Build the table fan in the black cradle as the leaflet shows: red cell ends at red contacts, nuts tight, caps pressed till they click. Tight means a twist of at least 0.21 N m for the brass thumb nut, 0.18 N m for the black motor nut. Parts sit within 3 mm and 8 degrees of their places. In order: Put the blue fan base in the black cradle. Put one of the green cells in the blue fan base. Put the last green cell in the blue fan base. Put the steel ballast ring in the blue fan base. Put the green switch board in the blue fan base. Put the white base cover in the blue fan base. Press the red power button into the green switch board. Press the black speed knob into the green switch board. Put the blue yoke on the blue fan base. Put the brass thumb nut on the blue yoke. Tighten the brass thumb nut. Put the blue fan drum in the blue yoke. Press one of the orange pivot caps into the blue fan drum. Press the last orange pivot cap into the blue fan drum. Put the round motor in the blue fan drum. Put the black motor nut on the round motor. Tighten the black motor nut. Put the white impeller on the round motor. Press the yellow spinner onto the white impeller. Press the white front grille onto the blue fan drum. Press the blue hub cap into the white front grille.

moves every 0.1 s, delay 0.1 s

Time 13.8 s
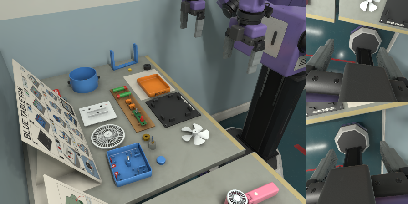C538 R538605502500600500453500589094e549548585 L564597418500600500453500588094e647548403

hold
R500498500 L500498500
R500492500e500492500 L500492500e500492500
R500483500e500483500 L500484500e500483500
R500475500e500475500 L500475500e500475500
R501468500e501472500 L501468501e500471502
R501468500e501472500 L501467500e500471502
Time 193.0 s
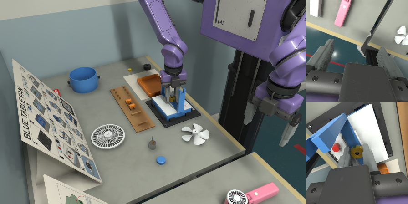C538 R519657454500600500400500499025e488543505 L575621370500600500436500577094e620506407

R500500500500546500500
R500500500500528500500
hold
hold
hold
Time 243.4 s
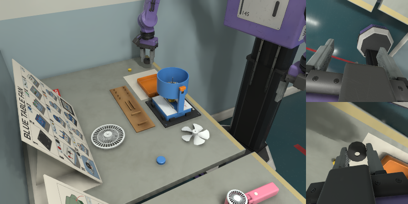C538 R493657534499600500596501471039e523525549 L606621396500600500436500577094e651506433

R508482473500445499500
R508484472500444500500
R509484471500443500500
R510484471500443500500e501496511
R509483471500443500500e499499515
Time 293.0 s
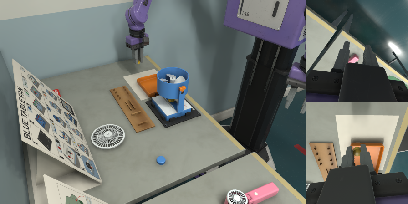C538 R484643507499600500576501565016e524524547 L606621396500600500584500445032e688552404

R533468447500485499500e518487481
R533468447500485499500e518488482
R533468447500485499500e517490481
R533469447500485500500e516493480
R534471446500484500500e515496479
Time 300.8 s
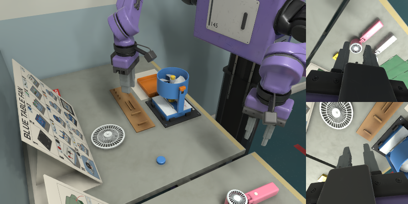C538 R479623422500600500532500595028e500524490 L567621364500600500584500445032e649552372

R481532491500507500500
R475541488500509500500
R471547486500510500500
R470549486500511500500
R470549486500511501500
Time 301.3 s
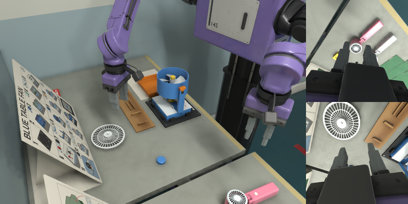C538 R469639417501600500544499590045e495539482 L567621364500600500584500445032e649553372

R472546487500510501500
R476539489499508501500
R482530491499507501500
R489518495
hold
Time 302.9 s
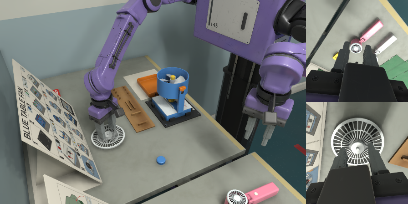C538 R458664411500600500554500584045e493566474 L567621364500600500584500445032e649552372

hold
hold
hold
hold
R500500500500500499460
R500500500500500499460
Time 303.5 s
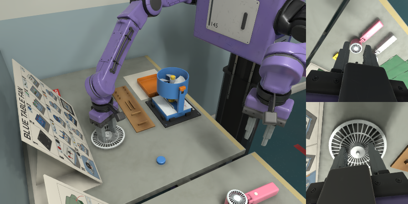C538 R459666411500600500554500584045e493568474 L567621364500600500584500445032e649552372

R500500500500500500463
hold
R500492500
R500478500e496482505
R505464504500498499500
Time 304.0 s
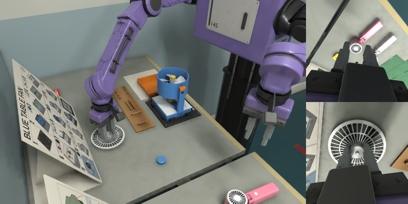C538 R459665411500600500554500584028e493566475 L567621364500600500584500445032e649553372

R515455511500494499500
R526452519500490499500
R535452524500487500500
R540453528501486500500
R542454529501485499500
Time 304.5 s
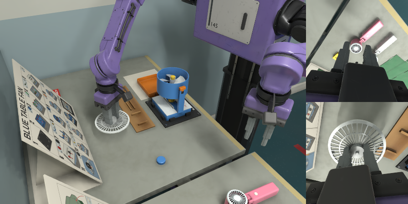C538 R467647417500600499544501590028e495540482 L567621364500600500584500445032e649553372

R542454530501484499500e513446531
R542455530501484499500
R543456530501484499500
R543458530501484499500
R545464531501483499500
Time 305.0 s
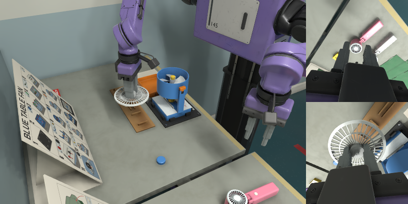C538 R484628430500600499523501597028e501519495 L567621364500600500584500445032e649552372

R549474533501482499500e516470535
R552483536501481499500e515475533
R554490538501480500500e515479531
R552497537501480500500
R547504533501482500500
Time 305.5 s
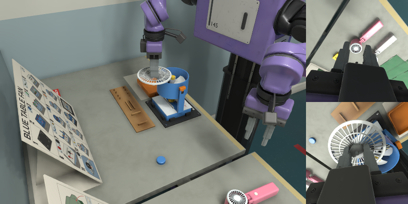C538 R505618444500600499496501600028e509508509 L567621364500600501584500445032e649552372

R537509526500486499500
R525513517500490499500
R514512510
hold
hold
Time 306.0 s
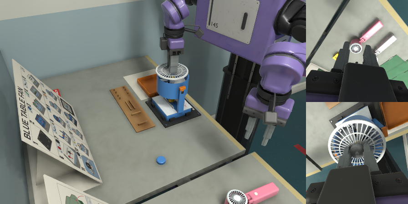C538 R518622453500600500480500598028e512506510 L567621364500600500584500445032e649553372

hold
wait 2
R500500500
R500502500
R501503500501499500500
R501505501
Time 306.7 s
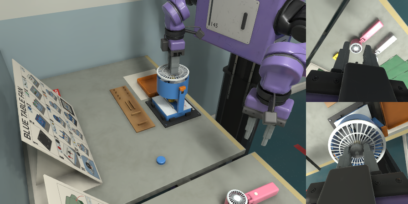C538 R518623454501600500479500598028e512506510 L567621364500600500584500445032e649553372

R501505500
R500506500
R500506500
R500506501
R500506501
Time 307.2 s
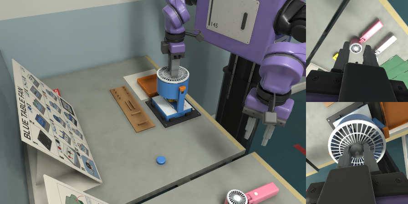C538 R518626454501600501479499598028e512507507 L567621364500600500584500445032e649553372

R500506501
R500507500
R500509500500500500500
R500511500
hold
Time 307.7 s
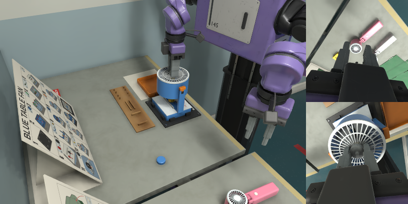C538 R518626453500600500479500598028e512507506 L567621364500600500584500445032e649552372

R499500499
R499500500
hold
hold
hold
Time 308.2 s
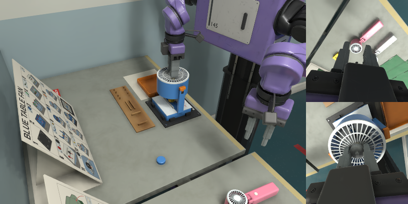C538 R518626453501600501479500598028e512507507 L567621364500600500584500445032e649553372

hold
R500500501500500501512
hold
hold
R500500500499500500500
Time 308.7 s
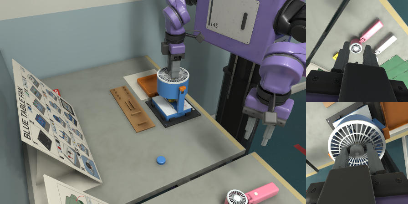C538 R518626454500600500479499598040e513507507 L567621364500600500584500445032e649553372

hold
hold
hold
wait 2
R500485500 L489507504500498500513
R498473502501500500500 L476515509499497500500
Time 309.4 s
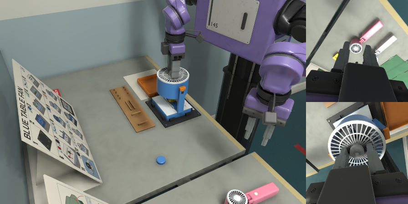C538 R518626454500600500479500598040e513506508 L567621364500600500584500445032e648552371

R484473509 L461525514499495500500
R467483519 L450530518499494500500
R453494526e478503535 L443534521500493501500
R446500530 L440536522500493501500
R445503533 L440537523500493501500
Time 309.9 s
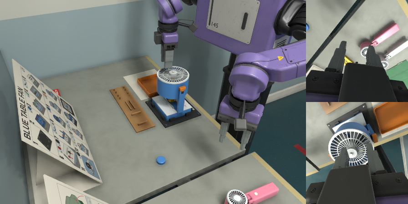C538 R507618459500600500479500598040e507506522 L549632370501600500588499452045e621541368

R446504535 L441537523500493502500e427510504
R447504536 L441536523500493502500e431518507
R447505536 L441536523500493502500
R446505536e484514533 L441536522500492502500
R447504534e485515531 L443536522500492501500
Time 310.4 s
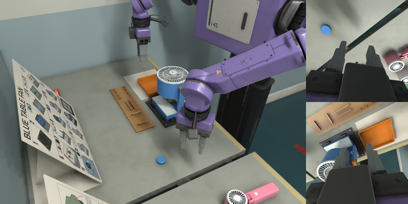C538 R484620474500600500479500598040e499510536 L524648379501600500592499462045e591548371

R454504529 L451531519500494501500
R465503522 L461524515500495501500
R479502513 L476514509500497502500
R491500506 L489506504
hold
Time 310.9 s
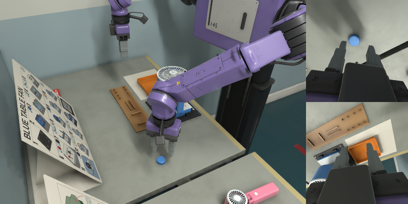C538 R468621483500600500479500598040e495514544 L507659385501600500595499469045e576556378

hold
hold
hold
L500511499
L500521498
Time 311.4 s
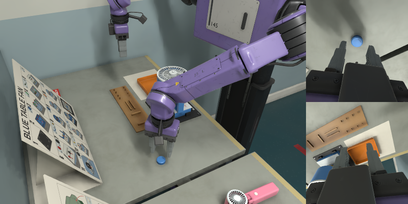C538 R468621484500600500479500598040e495514544 L507659385500600500595500469045e576557378

L501529498
L500527499
L500519500
hold
hold
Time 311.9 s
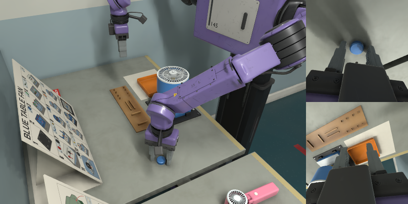C538 R468621483500600501479499598040e495514544 L507669385500600500595500469045e573563379

hold
L500500500500500500460
L500500500500500500460
L500500500500500500460
L500500500500500500490
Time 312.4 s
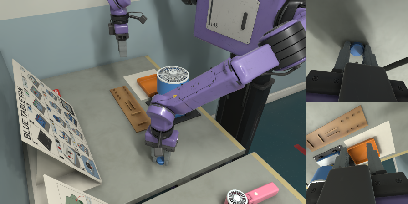C538 R468621484500600501479499598040e495514544 L507669385500600500595500469029e573563379

L500497500500500500490
L500485500500500500490
L501471502
L503460512e509473498
L505456525e509468501
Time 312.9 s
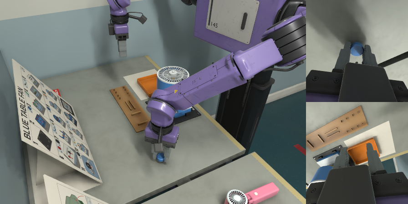C538 R468621483500600501479499598040e495514544 L507661386499600500595500469029e575557378

L507456537e506467505
L508458545e504466509
L509459549
L509460550
L509460551
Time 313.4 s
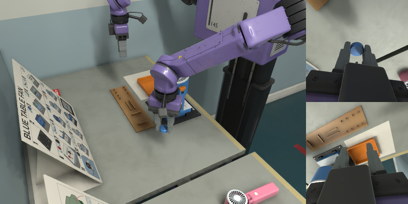C538 R468621484500600501479499598040e495514543 L510643404499600500595501469029e577542382

L510460551
L510459551
L510460552e501473520
L509462553
L510466554
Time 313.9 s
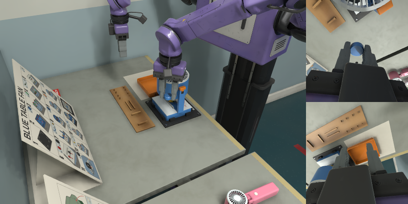C538 R468621484500600501479499598040e495514543 L513626425499600499595500469029e577530390

L510472556
L511479558
L510489554
L509498546
L506506532
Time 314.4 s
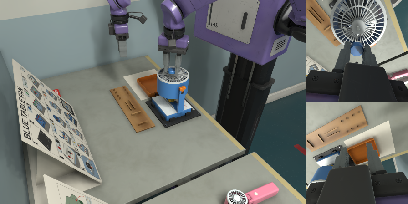C538 R468621484500600501479499598040e495514543 L517618448500600499595500469029e574522402

L504510520
L502508510
hold
hold
hold
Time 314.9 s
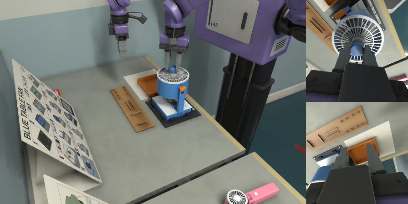C538 R468621484500600500479499598040e495514543 L518621453500600500595500469029e572522406

hold
L501502500
L502503500
L502505500
L501506500e497504498
L501506500
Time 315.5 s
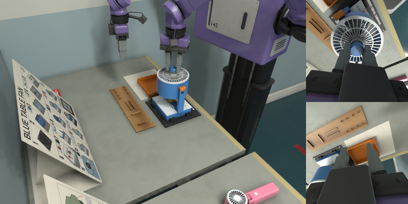C538 R468621484500600500479499598040e495514543 L518622454500600500595500469029e571523406

L500506500
L500506500
L500507500
L501508500
L500509500
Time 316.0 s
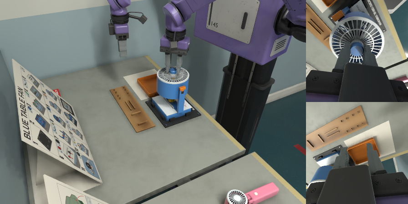C538 R468621484500600500479499598040e495514543 L518624454499600500595500469029e570524405

L500509500
L499500500
L500500500
hold
hold
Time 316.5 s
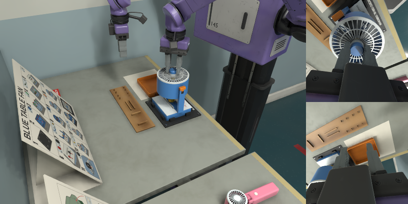C538 R468621484500600501479499598040e495514543 L518624453500600500595500469029e570524405

hold
hold
L500500500500500500531
hold
hold
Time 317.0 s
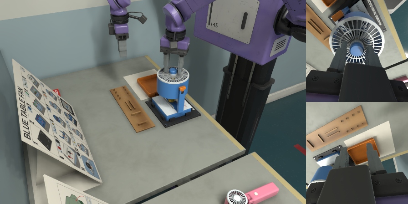C538 R468621484500600500479499598040e495514543 L518624454500600500595500469060e570524405

hold
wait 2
L503491496
L506481490
L513475477
L519477464
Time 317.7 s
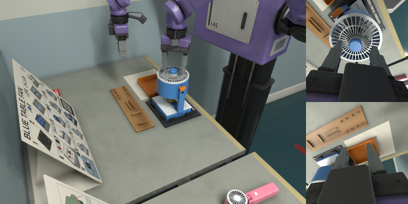C538 R468621484500600500479500598040e495514543 L520619451500600500595500469060e575521403

L525482452
L528487446e546498461
L530490443500500499500
L531492442
L531492442
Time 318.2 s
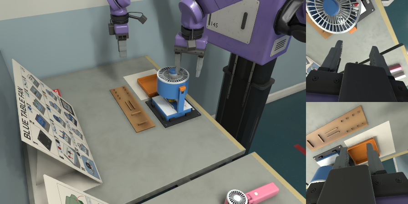C538 R468621483500600500479500598040e495514544 L532613429499600500595501469060e595520388

L530493445
L525494453
L520495464
L512497478
hold
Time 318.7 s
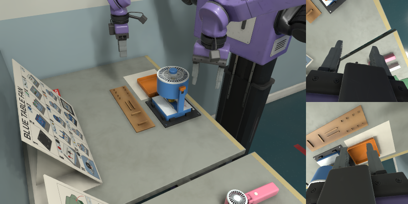C538 R468621483500600500479499598040e495514543 L542610410500600501595501469060e613523379

hold
L500500499
hold
hold
hold
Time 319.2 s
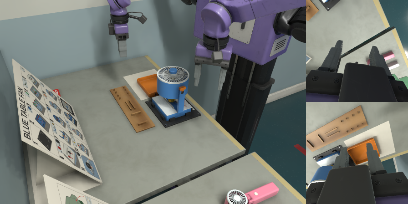C538 R468621484500600500479499598040e495514543 L542610409500600500595500469060e613523379

hold
hold
hold
hold
hold
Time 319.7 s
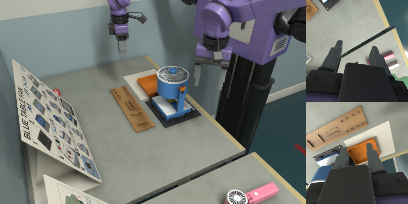C538 R468621484500600500479499598040e495514543 L542610409500600500595500469060e613523379

hold
hold
hold
hold
hold
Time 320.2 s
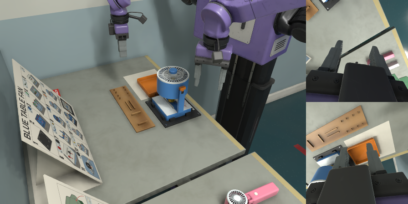C538 R468621484500600501479499598040e495514543 L542610409500600500595500469060e613523379

done
